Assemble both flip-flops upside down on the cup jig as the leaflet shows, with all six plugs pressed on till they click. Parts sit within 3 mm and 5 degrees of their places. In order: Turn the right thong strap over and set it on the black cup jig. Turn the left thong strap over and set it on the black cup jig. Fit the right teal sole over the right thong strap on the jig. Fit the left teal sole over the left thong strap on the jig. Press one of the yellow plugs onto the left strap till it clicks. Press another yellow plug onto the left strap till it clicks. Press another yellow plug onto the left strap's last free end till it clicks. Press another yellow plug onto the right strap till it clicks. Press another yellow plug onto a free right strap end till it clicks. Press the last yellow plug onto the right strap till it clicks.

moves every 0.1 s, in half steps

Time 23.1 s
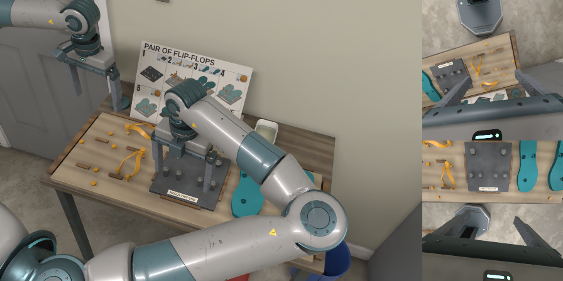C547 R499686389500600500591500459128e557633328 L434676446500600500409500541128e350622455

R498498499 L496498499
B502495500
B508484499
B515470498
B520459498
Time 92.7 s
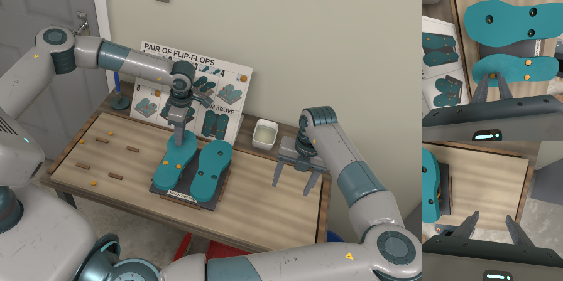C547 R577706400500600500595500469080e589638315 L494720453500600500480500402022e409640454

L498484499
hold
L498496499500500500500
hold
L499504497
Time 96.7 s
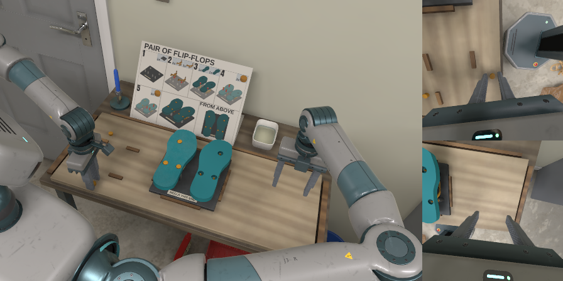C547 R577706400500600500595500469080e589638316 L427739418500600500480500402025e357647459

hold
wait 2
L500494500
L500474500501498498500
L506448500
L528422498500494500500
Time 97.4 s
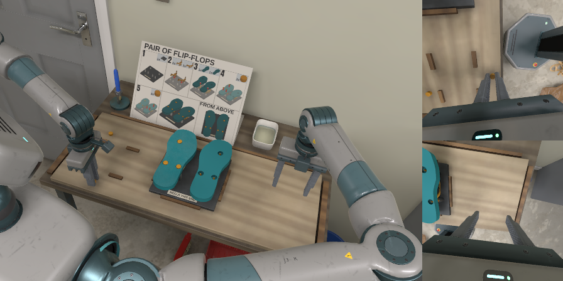C547 R577706400500600500595500469080e589638316 L428735418500600500481500402015e357645459

L555408498500490500500e549428497
L588420500500486500500
L613440502500486500500
L627462502500486500500
L633472504500488500500e626482493
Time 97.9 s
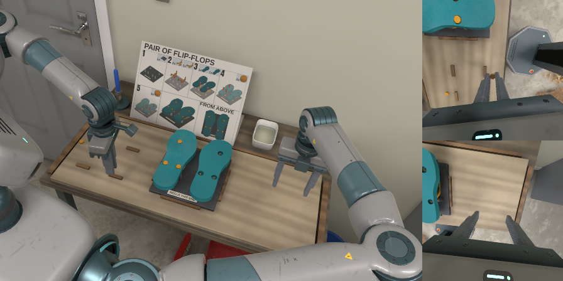C547 R577706400500600500595500469080e589639316 L447720419499600500490500401015e375633459

L633480504501488498500e623490488
L633480504501490498500e619492482
L634482502501488498500e615498479
L633482504501488498500e615502473
L634482502501488496500e613502468
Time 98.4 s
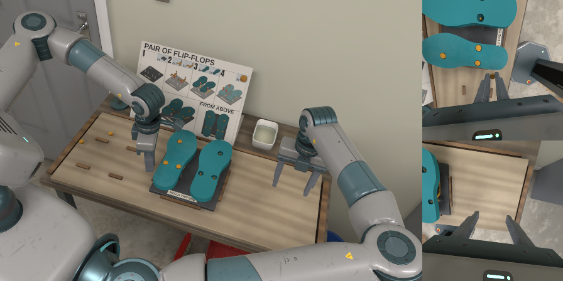C547 R577706400500600500595500469080e589638316 L476716420499600499499499400015e401631455

L633484504501490496500
L633486504501488496500
L629490504501486498500
L612500503503488499500
L587512502503492499500
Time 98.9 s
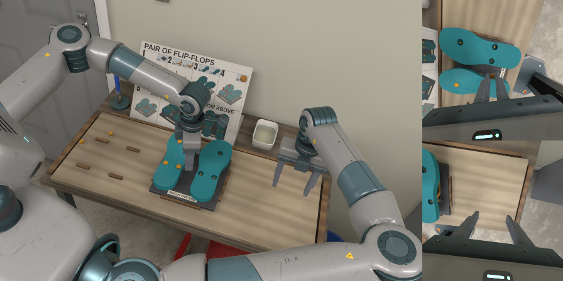C547 R577706400500600500595500469080e589638316 L505714421499600499508499400015e425633446

L552512502503496497500
hold
hold
hold
hold
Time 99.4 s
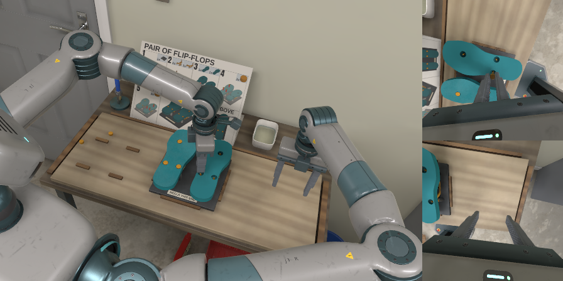C547 R577706400500600500595500469080e589638316 L512715421500600500510500400015e430634443

L503514499
L505526497
L503532497
L498526499500500500510
L496516499500500500509
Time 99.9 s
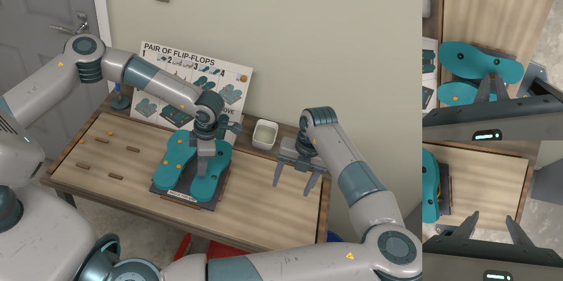C547 R577706400500600500595500469080e589638316 L513720421500600500510500400022e432637443

hold
hold
L498496499
L498490499
L498484499500500500483
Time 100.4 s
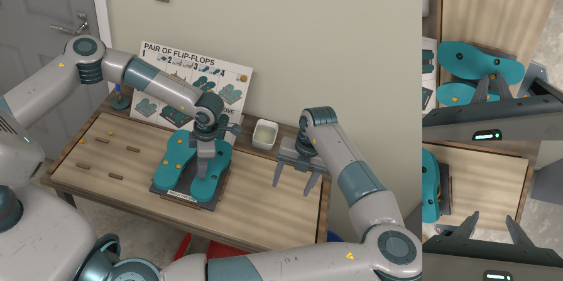C547 R577706400500600500595500469080e589638316 L513720421500600500510500400010e432638443

L498484499
L496492499
L496502499
L496512499
L498518499
